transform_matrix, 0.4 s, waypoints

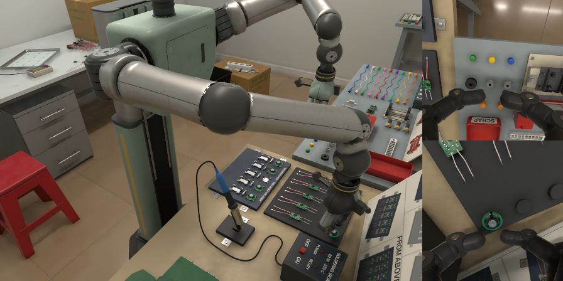R 645 -71 38, 2 5 -100, 37 93 5, 15, tips 0 -17 128, 23 99 132, 0 16 131, -23 102 129. L 463 286 136, 1 0 -100, 2 100 0, 15, tips 0 17 129, 23 -103 129, 0 -16 130, -23 -102 129. Base. Camera 698 -694 711, -48 67 -57, 83 56 -4
right matrix: -0.928 0.373 0.024 0.645 0.374 0.926 0.046 -0.071 -0.005 0.052 -0.999 0.038; gripper: 0.015; thumb: 0.000 -0.017 0.128; index: 0.023 0.099 0.132; middle: 0.000 0.016 0.131; ring: -0.023 0.102 0.129
left matrix: -1.000 0.017 0.008 0.463 0.017 1.000 0.001 0.286 -0.008 0.002 -1.000 0.136; gripper: 0.015; thumb: 0.000 0.017 0.129; index: 0.023 -0.103 0.129; middle: 0.000 -0.016 0.130; ring: -0.023 -0.102 0.129
base: 0.000 0.000 0.000

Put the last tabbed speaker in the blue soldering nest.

right matrix: -0.932 0.361 0.023 0.645 0.361 0.931 0.046 -0.069 -0.005 0.051 -0.999 0.013; thumb: 0.000 -0.017 0.129; index: 0.023 0.103 0.128
left matrix: -1.000 0.017 0.008 0.463 0.017 1.000 0.001 0.286 -0.008 0.001 -1.000 0.136; gripper: 0.016; thumb: 0.000 0.018 0.128; ring: -0.023 -0.102 0.130
